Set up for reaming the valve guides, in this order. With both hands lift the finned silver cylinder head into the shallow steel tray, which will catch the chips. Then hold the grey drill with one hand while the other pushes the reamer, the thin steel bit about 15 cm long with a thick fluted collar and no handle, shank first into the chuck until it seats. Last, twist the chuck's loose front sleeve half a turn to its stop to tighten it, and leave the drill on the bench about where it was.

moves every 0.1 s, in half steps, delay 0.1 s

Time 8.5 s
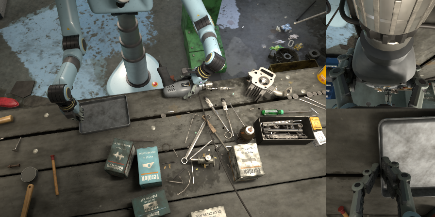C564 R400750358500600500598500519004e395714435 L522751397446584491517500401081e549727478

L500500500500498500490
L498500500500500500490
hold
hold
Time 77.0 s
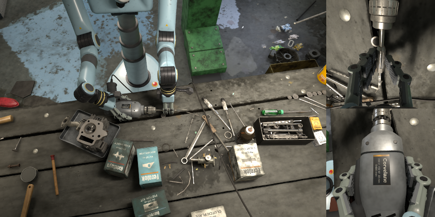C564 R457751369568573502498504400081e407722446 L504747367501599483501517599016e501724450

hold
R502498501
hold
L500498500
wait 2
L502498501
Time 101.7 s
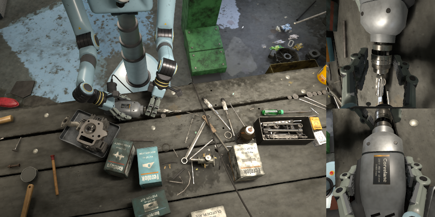C564 R457750369570571502499504400080e406723446 L483748366466583455501548588047e498734467

L500502500521500501460
L500498500508500500460
L500498502502500500462
hold
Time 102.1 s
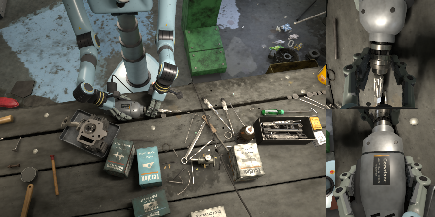C564 R457750369569573502498504400080e406723446 L484749367465588467501536593036e500730459

hold
hold
hold
R498504500500500500500 L500496500483500498500
L500494498467500498500
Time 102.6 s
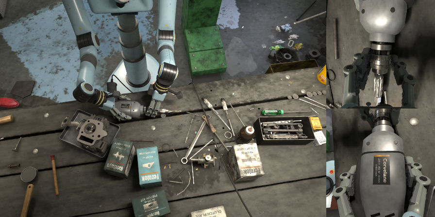C564 R457750369569573502499504400080e407723446 L484749367466586463501539592036e499731461

R498502500500500498500 L500490498460502497500
R500502500501500496500 L500488498463502498500
L500490498475500500500
L500492500490500500500
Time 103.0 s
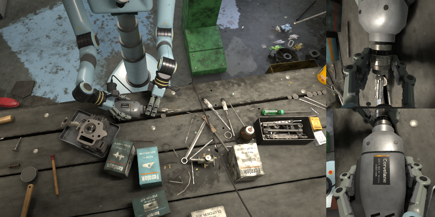C564 R456750369570571502500502400080e406723447 L483748366467577446502558581036e498736470

hold
hold
R500504500 L500492500488500501500
R500504500504502499500 L500488500477500499500
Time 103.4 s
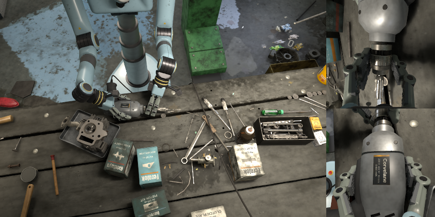C564 R456750369570571501500502400080e406723447 L483748366467576444503560580036e497736471

R500504500503502497500 L500488500475500498500
R502504500 L500490502479500499500
R502504500 L502492501485500499500
hold
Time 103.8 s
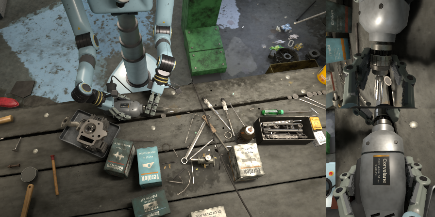C564 R456749369572570502500503400080e405723447 L483746366468567433504571570036e496739478

hold
R502504500502502501490 L500500500500500500500
hold
R502504500500502500500 L499498502
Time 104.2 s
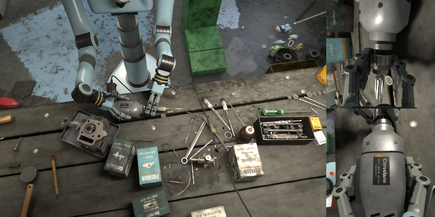C564 R456750369571570503500504400080e405723446 L484747365469567433504572569034e496739478

hold
L499498504500500502513
hold
hold
hold
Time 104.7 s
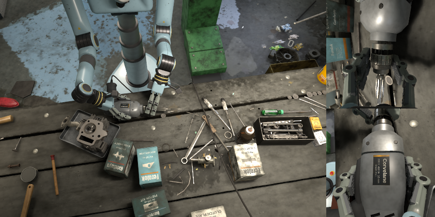C564 R456750369570571502499504400080e406723446 L484746366469567432504572569048e496739478

L500502500502500500500
R499502502500502498500 L505502503513500503500
R499504502500500500500 L509502504530500505500
R498504500500500500500 L509504504540500505500
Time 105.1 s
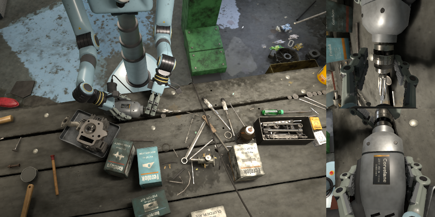C564 R457750369570572501498504400080e406723446 L484747366467571437503567574048e498737474

R498506500500500502500 L503506503544500504500
R498506500499500504500 L500506502542500503500
L500502500537500502460
L500500502525500500460
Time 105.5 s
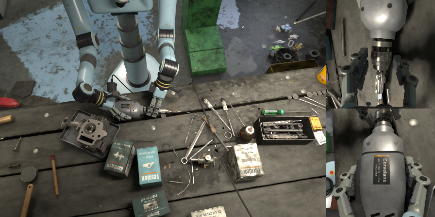C564 R457750369570572502499504400080e406723446 L485748366466584459501544590048e501732463

L500500502508500500460
L500500500500500500461
hold
hold
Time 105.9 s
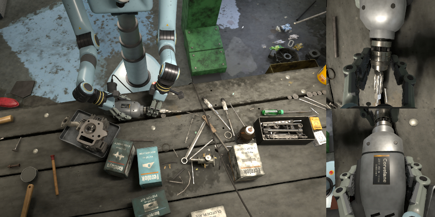C564 R457750369569572501498504400080e406723446 L485748367465588468501535594037e501730458

hold
hold
L500498500485500499500
R498506500500500502500 L500498500473500498500
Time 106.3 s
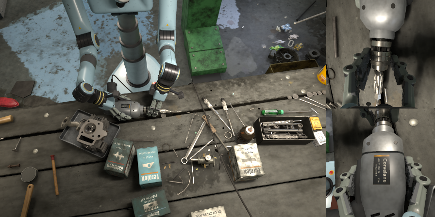C564 R457750369569572501499503400080e406723447 L485748367465587466501537593037e501730459

L500496500467500498500
R498504500504500499500 L500496500469500499500
L500492500482500500500
L500492500492500500500
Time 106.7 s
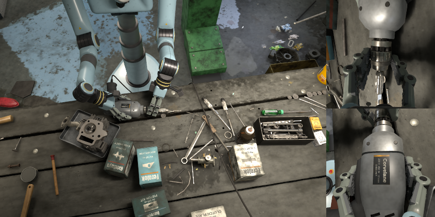C564 R457750369569572502500503400080e406723446 L485748367466580450502553585037e500735468

hold
hold
L500500500500500500500
hold
L500498502
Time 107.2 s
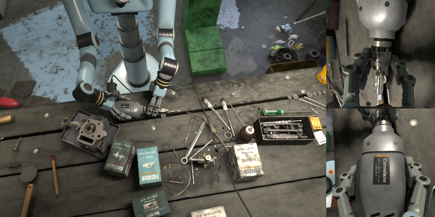C564 R456750369569572502499503400080e406723447 L485748367467580450502553585037e499735468

hold
hold
L500498502500500500523
hold
